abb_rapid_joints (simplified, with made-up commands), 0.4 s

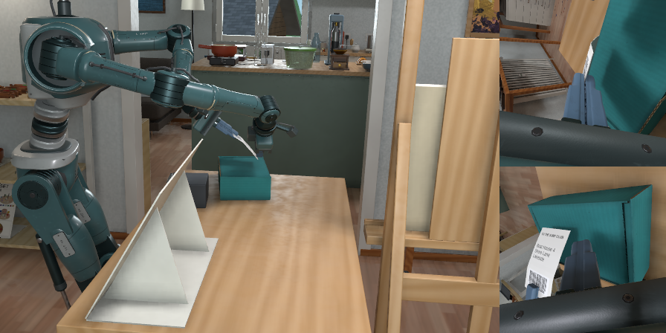R joints 78 25 -95 54 -53 60 -165, 598 -87 147, 1 64 -77, -2 -77 -64, 0. L joints 96 11 -122 107 29 -75 29, 526 11 184, 82 -2 -57, -57 1 -82, 0. Torso joints 444. Base. Camera 353 -1757 590, 12 95 -28, 99 -12 2
T_ROB_R: MoveAbsJ [78.4,25.4,-94.6,53.6,-53.0,60.4,-164.9], v10, fine, tool0;
T_ROB_R: g_MoveTo 0.0;
T_ROB_L: MoveAbsJ [96.0,11.0,-122.4,106.5,28.6,-74.8,28.5], v10, fine, tool0;
T_ROB_L: g_MoveTo 0.0;
Set_torso [443.7];
Set_base [0.0,0.0,0.0];

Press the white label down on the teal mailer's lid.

T_ROB_R: MoveAbsJ [78.5,25.4,-94.7,53.7,-53.1,60.4,-164.8], v10, fine, tool0;
T_ROB_L: MoveAbsJ [94.2,10.6,-123.2,105.4,26.9,-74.6,29.3], v40, fine, tool0;
Set_base [-0.2,-0.1,0.0];
